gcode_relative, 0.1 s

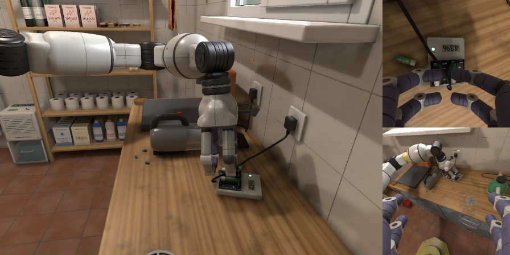R 529 66 470, 16 76 -63, 92 -34 -18, 202, tips 29 -117 235, 29 116 235, -29 116 235, -29 -116 235. L 715 583 43, 23 -13 -97, 36 -91 21, 18, tips 30 23 211, 29 -21 209, -29 -23 210, -29 23 210. Camera 977 36 476, -51 74 -43, 82 58 1

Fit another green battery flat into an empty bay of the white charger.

T1 G91 G1 X0.0 Y0.1 Z0.0
T2 G91 G1 X-0.4 Y0.0 Z-1.9 A0.0 B0.0 C0.0 S20.6
